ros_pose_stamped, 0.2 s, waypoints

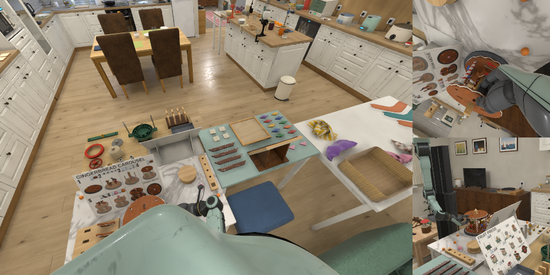R 41 372 171, -85 48 20, -19 8 -98, 3, tips 20 52 147, 30 74 149, 8 75 148, -14 52 67. Base. Head 54 50. Camera 75 62 1038, 38 52 -77, 81 -59 0
pose: {position: {x: 0.0413, y: 0.3720, z: 0.1715}, orientation: {x: -0.548, y: -0.312, z: 0.398, w: 0.666}}
gripper: {position: 0.0034}
thumb: {thumb_x: 0.0198, thumb_y: 0.0519, thumb_z: 0.1469}
index: {index_x: 0.0300, index_y: 0.0742, index_z: 0.1490}
middle: {middle_x: 0.0080, middle_y: 0.0747, middle_z: 0.1478}
ring: {ring_x: -0.0137, ring_y: 0.0516, ring_z: 0.0669}
base: {forward: 0.0000, left: 0.0000, turn_left: 0.000}
head: {pan: 0.938, tilt: 0.873}

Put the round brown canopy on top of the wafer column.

pose: {position: {x: 0.0414, y: 0.3721, z: 0.1656}, orientation: {x: -0.547, y: -0.311, z: 0.398, w: 0.667}}
gripper: {position: 0.0000}
thumb: {thumb_x: 0.0264, thumb_y: 0.0827, thumb_z: 0.1302}
index: {index_x: 0.0281, index_y: 0.0598, index_z: 0.1440}
middle: {middle_x: 0.0073, middle_y: 0.0635, middle_z: 0.1437}
ring: {ring_x: -0.0137, ring_y: 0.0516, ring_z: 0.0668}
base: {forward: 0.0001, left: 0.0000, turn_left: 0.000}
